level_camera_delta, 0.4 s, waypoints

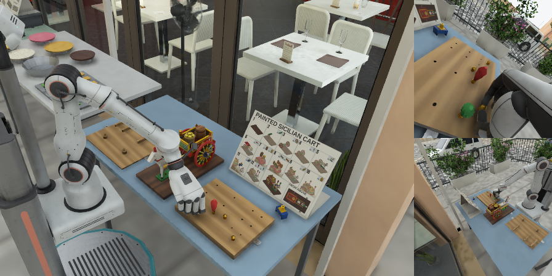R -25 1038 946, 0 100 0, 59 0 -80, 1, tips 24 49 154, 26 81 155, 9 62 99, -14 57 89, -30 56 80. Base. Camera 1048, 2 59 81, 100 -3 0

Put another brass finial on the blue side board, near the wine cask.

R500468500500500500499t501508497i501492497m500500493r500501493l500501496
